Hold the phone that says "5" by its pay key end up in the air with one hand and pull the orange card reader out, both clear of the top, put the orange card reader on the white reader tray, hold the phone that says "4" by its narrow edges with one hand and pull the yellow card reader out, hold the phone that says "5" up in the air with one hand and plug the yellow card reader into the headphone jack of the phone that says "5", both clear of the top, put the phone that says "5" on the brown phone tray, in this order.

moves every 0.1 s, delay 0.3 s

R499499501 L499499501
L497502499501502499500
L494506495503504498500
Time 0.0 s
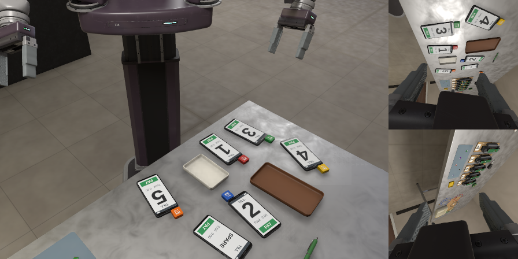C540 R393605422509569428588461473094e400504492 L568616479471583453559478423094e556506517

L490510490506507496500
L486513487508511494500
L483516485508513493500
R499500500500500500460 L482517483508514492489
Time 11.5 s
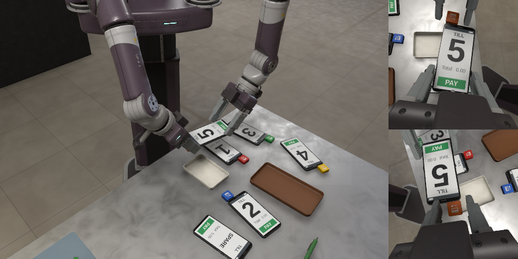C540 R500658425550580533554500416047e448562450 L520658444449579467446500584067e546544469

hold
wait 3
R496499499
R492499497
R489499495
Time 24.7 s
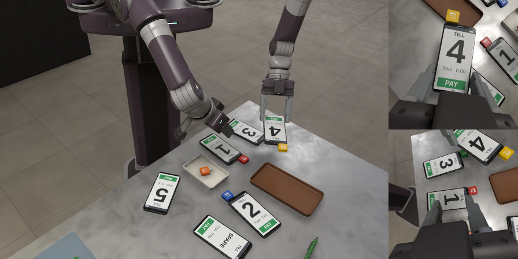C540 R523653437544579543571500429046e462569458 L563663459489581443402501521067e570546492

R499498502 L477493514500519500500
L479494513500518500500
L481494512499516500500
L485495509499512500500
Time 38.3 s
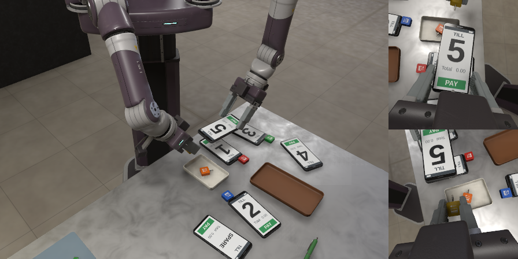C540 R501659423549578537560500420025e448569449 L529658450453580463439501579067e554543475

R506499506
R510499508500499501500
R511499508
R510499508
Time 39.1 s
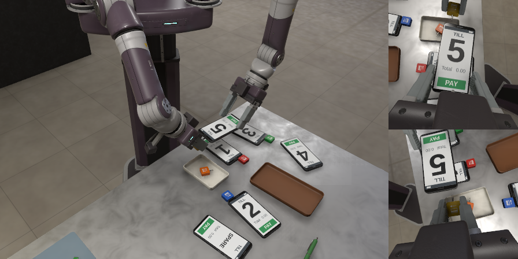C540 R507659427548579538562501421025e452569451 L529658451453580463439501579067e554543475

hold
hold
R499498502499499500500
R500498503
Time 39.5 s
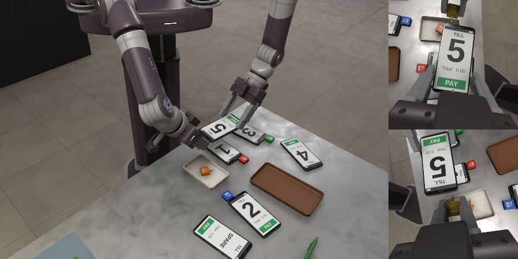C540 R507659428548579538562501421025e452569452 L529658451453580463439501579067e554543475

R501498504
R502499504
R502499504
R501499503
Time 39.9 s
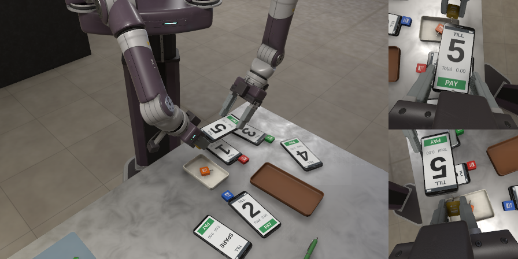C540 R508658428548579538562500422025e453568452 L529658451453580463439501579067e554543475

R500499503
R500499502
hold
hold
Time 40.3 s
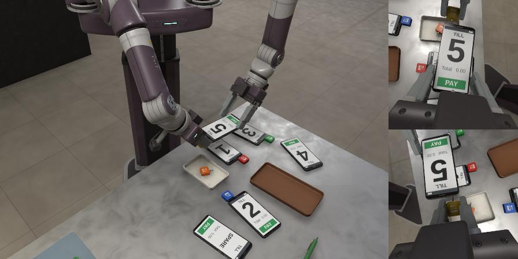C540 R509658429548579538562500422025e453568452 L529658451453580463439500579067e554543475

R501499504
R504499505
R506499506
R506499507
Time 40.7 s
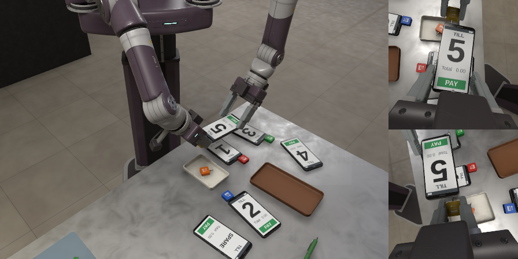C540 R509658429548579538562500422025e454568452 L529658451453580463439500579067e554543475

R506499507
R506499508
R506499508 L496499499499501501500
R507499508
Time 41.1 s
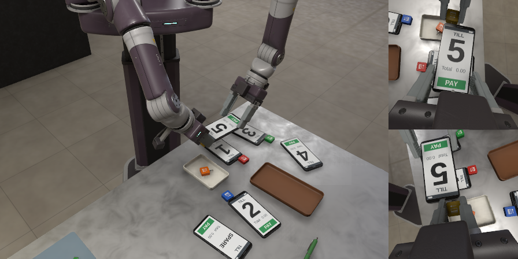C540 R511658431547580537562500422025e455567453 L530658451453580463439501579067e554543476

R506500508
L493500497
hold
hold
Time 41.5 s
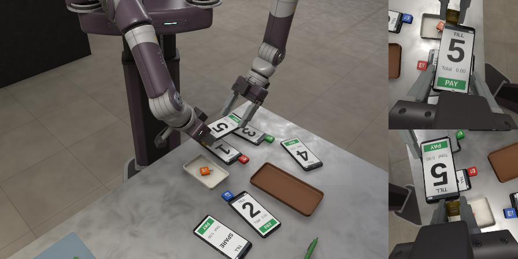C540 R512658431547580537562500422025e456567454 L530658452454581464438500579067e554542476

R500500504
R497500501
R495500499
R494499499
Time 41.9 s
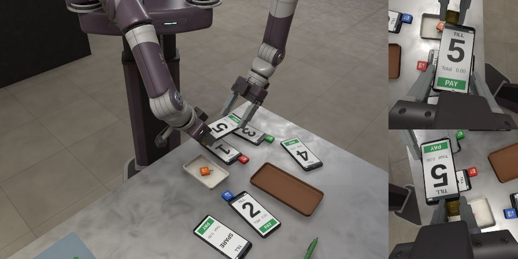C540 R512658431547580537562500422025e456567454 L530658451453581464439500579067e554543476

R495499499
hold
hold
R499499501500500500500
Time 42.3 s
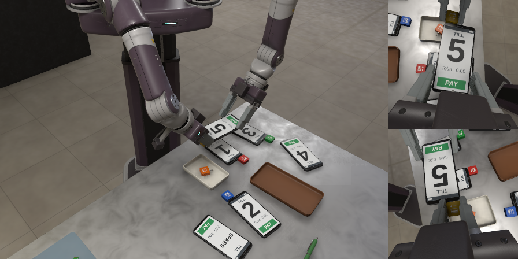C540 R510658431548579538562500422025e454568453 L529659450452580463440500580067e554543475

hold
hold
hold
R499499501
hold
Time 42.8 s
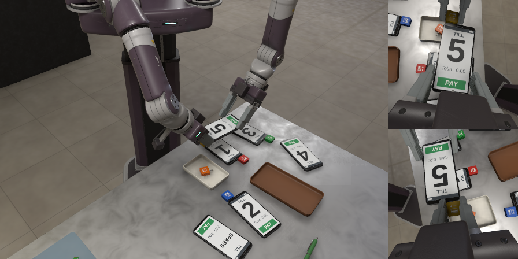C540 R511658431548579539562501422025e454568453 L529659451453580463439501579067e554543475

hold
hold
R498499501500500500521
hold
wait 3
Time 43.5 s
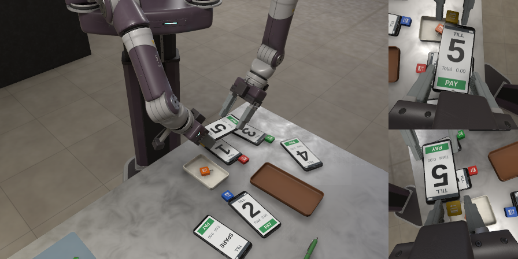C540 R510658431548579539562501422046e454568453 L529658451452580463439501580067e554543475

R495496499
R489491494499500500500
R482484489
R477478484
R475476482 L500499499500498500500
R475477483500500500540 L502499496500494500500
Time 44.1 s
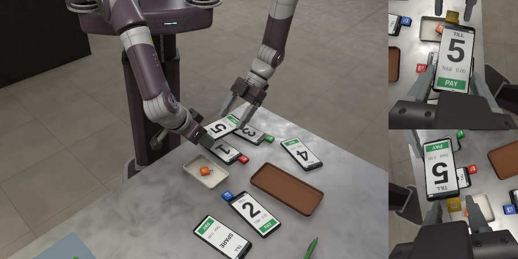C540 R508656428548579538562500422046e452565451 L529659451452580463439501580067e554543475

R479480487500500500540 L504500492500490500500
R485485491500500500534 L506502489500486500500
R491490495 L508503487499484500500
L509503486499483500500
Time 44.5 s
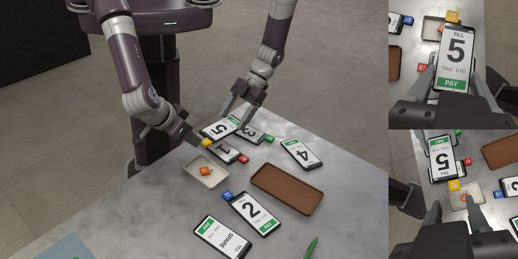C540 R497646420548579538562500421076e445559449 L530659449455580461434500576067e553544475

L509502486500482500500
L509502486500481500500
L509502486500482500500
L509502486500482500500
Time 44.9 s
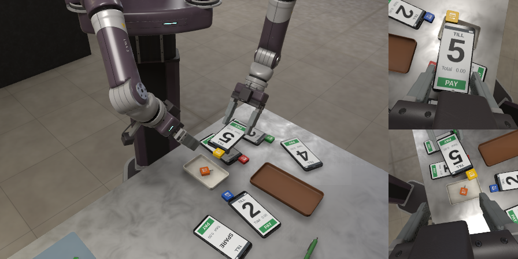C540 R495643418548579538562500421094e444558448 L534661443466580450418500557067e552546473

L509503485500482500500
L509503486500482499500
L509502487499482499500
L509502487499481500500
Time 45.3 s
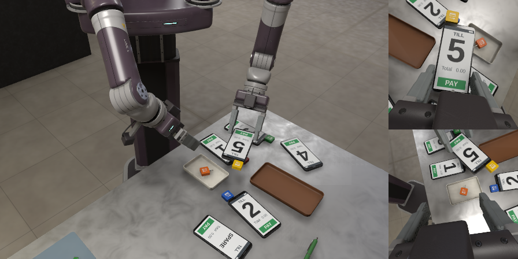C540 R495643418548579538562500421094e444558448 L539662436481580443405499531067e548547471

L510502487500481500500
L510502486500482500500
L509502487500482500500
L509502487500481499500
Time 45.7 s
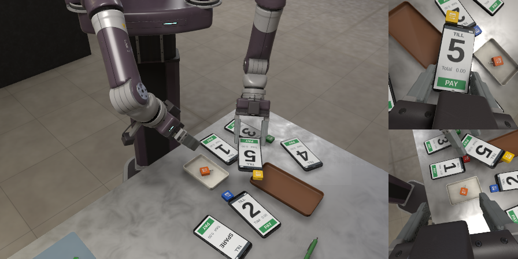C540 R495643418548579538562500421094e444558448 L543664430498580440400500503067e542549467

L509502487500482499500
R498499501 L509502487499482500500
L509502488499482500500
L509502488500481499500
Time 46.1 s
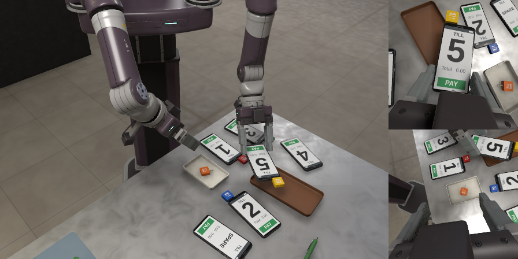C540 R495643418548579538562500421094e444558448 L548666424515581443403500475067e536551463

L509502488500481499500
L508502489500482499500
L508502489500483500500
L508502490499484500500
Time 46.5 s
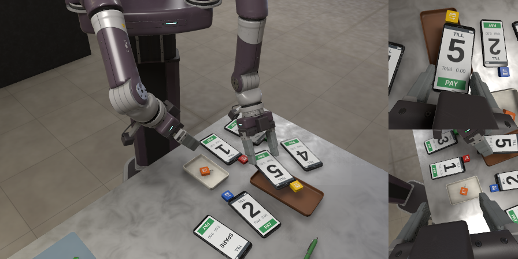C540 R494643418548579538562500421094e444558448 L553668418530581449414500449067e530554460

L506501492499487499500
L503500495500491499500
L501499498500495500500
hold
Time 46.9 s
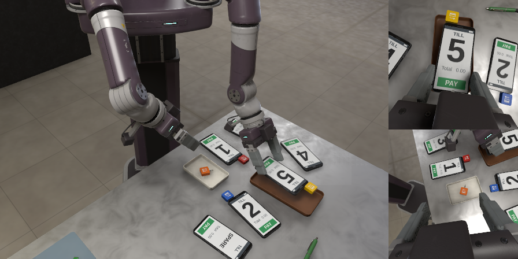C540 R494643418548579538562500421094e444558448 L557670413542581459430500429067e526558458

hold
L499498501
hold
hold
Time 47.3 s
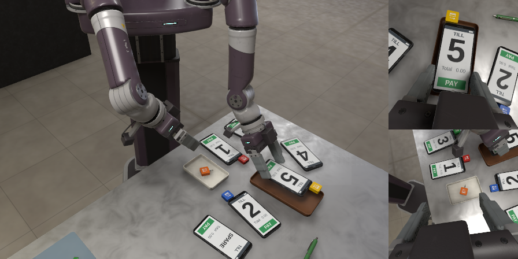C540 R494643418548579538562500421094e444558448 L558670412545581462435500424067e525559457

L498498501
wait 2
L499499501
L499506501500501499500
L500513501
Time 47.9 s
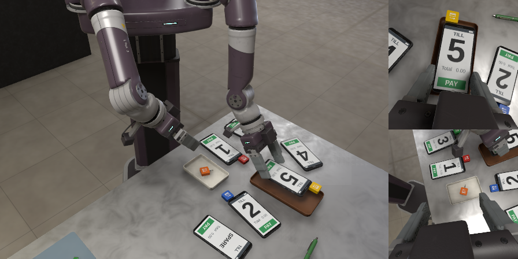C540 R494643418548579538562500421094e444558448 L558670412545581462435500424067e525558457

L500514501
L499512501
L499509501
L499507502500501500510
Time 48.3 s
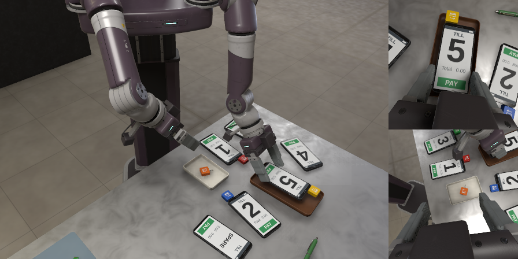C540 R494643418548579538562500421094e444558448 L558675412545581462434501425067e525564457

L499503501500501500504
hold
hold
hold
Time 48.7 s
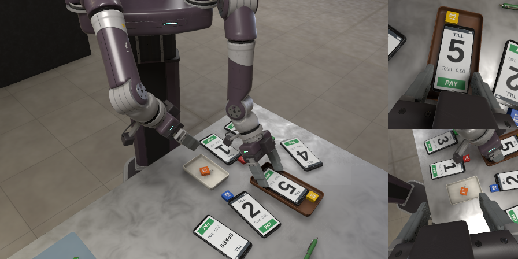C540 R494643418548579538562500421094e444558448 L558679412544581461434501425071e525567457

hold
L499491502
L499482502
L499476502
L498473503500500499523
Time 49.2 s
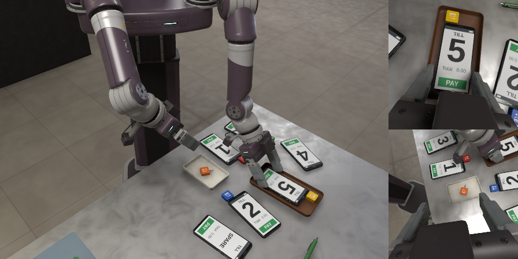C540 R494643418548579538562500421094e444558448 L558678412544581461434501425071e525566457

L495472505
L491472507
L489472510500499500500
L488474512
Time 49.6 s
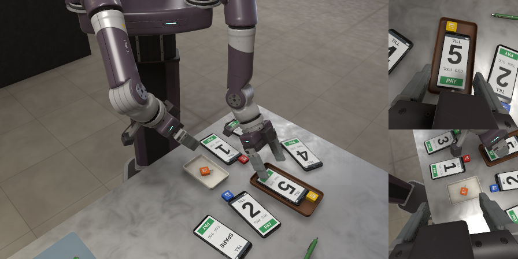C540 R494643418548579538562500421094e444558448 L556667413545580461433501426094e524555458

L489479510
L493486507
L497493504
L499497502
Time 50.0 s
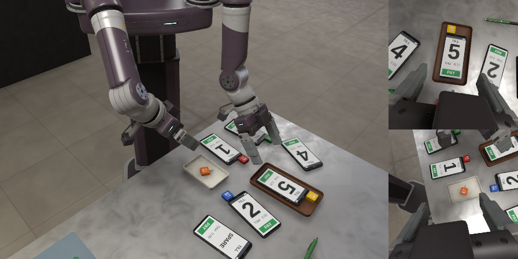C540 R494643418548579538562500422094e444558448 L552656417545580461434501425094e521544460

hold
hold
hold
hold
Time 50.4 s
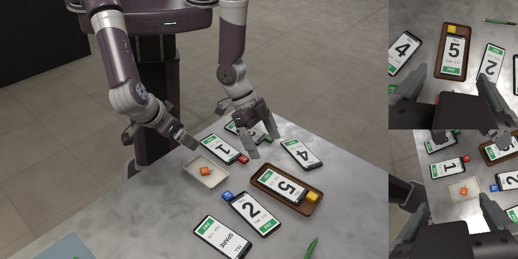C540 R494643418548579538562500421094e444558448 L551655417545581461434501425094e520542461

hold
hold
hold
hold
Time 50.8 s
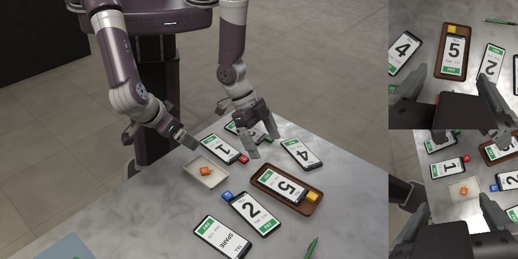C540 R494643418548579538562500421094e444558448 L551654418545581461434501425094e520542461

hold
hold
hold
hold
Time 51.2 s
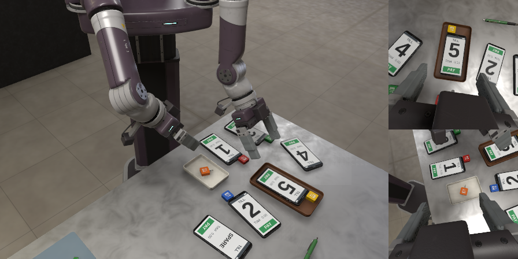C540 R494643418548579538562500421094e444558448 L551655417545581461434501425094e520542461

done
